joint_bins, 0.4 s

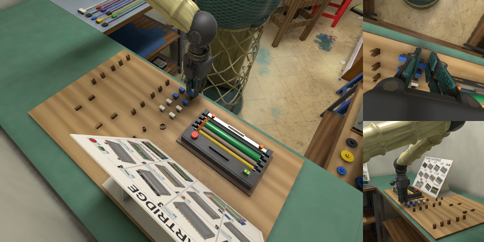R joints 109 15 61 117 -83 -61 -76, 557 101 58, 0 1 -100, 15 99 1, 21. Torso joints 619. Camera 986 290 585, -45 -26 -85, -51 86 1

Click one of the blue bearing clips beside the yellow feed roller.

130 117 140 110 143 118 119 0 128
